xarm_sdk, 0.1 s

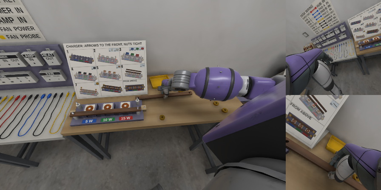R 439 -369 29, -1 0 -100, 90 -44 0, 16, tips 15 31 124, 24 62 125, 7 63 125, -10 40 59. L 240 360 378, 0 0 -100, -100 0 0, 96, tips 15 12 123, 21 -106 124, 4 -106 125, -13 -107 122. Base. Head -32 49. Camera 148 -41 503, 56 -35 -75, -53 -85 0
right.set_servo_cartesian([438.6, -368.8, 29.4, -179.7, 0.2, 63.7])
right.set_gripper_position(145)
right.move_thumb(14.9, 30.9, 124.2)
right.move_index(24.2, 62.0, 125.3)
right.move_middle(7.2, 62.6, 125.0)
right.move_ring(-10.0, 40.4, 59.3)
left.set_servo_cartesian([240.1, 359.7, 377.7, -180.0, 0.0, -90.0])
left.set_gripper_position(850)
left.move_thumb(15.1, 12.0, 123.1)
left.move_index(21.1, -105.7, 124.2)
left.move_middle(4.0, -106.2, 125.3)
left.move_ring(-12.5, -106.9, 121.5)
base.move(0.0, 0.0, 0.0)
head.move(-31.8, 48.7)

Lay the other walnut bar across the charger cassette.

right.set_servo_cartesian([458.5, -332.9, 45.4, -179.7, 0.3, 63.8])
right.set_gripper_position(17)
right.move_thumb(17.9, 56.5, 114.5)
right.move_index(22.1, 50.1, 121.3)
right.move_middle(6.1, 50.5, 120.0)
right.move_ring(-10.0, 41.1, 58.2)
left.set_servo_cartesian([240.0, 360.0, 377.3, -180.0, 0.0, -90.0])
base.move(-0.1, -0.1, 0.0)
head.move(-31.6, 48.6)
